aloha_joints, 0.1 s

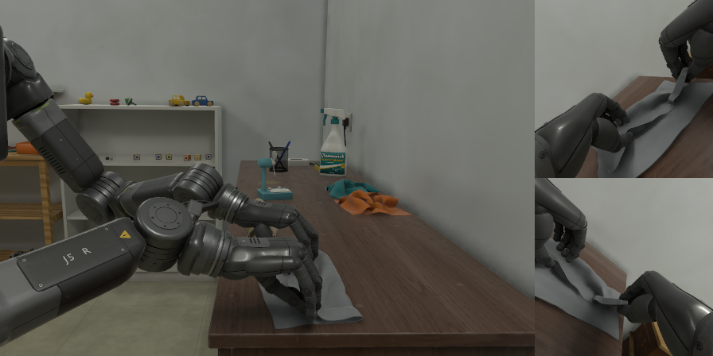R joints 37 29 -52 99 -11 -50 60, 593 -113 830, 52 6 -85, 84 10 53, 0, tips 14 43 124, 21 50 126, 5 47 126, -12 47 122, -28 49 109. L joints 32 13 -40 92 -6 -48 36, 600 40 825, 47 -12 -87, -85 21 -48, 18, tips 15 -31 125, 21 -63 126, 4 -64 125, -13 -64 122, -27 -67 109. Torso joints 277. Base. Camera 519 -664 1108, 4 98 -18, 100 -3 1
[0.554, 0.236, -0.697, 1.611, -0.096, -0.834, 0.637, 0.18, 0.015, -0.031, 0.125, 0.021, -0.063, 0.126, 0.004, -0.064, 0.125, -0.013, -0.064, 0.122, -0.027, -0.067, 0.109, 0.638, 0.515, -0.911, 1.722, -0.193, -0.877, 1.055, 0.00, 0.014, 0.043, 0.124, 0.021, 0.050, 0.126, 0.005, 0.047, 0.126, -0.012, 0.047, 0.122, -0.028, 0.049, 0.109, 0.277, 0.000, 0.000, 0.000]

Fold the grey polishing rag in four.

[0.548, 0.238, -0.696, 1.617, -0.100, -0.834, 0.638, 0.08, 0.015, -0.037, 0.125, 0.021, -0.056, 0.126, 0.004, -0.059, 0.125, -0.013, -0.059, 0.122, -0.027, -0.062, 0.109, 0.637, 0.515, -0.911, 1.722, -0.193, -0.877, 1.055, 0.00, 0.018, 0.064, 0.115, 0.020, 0.037, 0.120, 0.005, 0.042, 0.123, -0.012, 0.048, 0.122, -0.028, 0.049, 0.109, 0.277, 0.000, 0.000, 0.000]
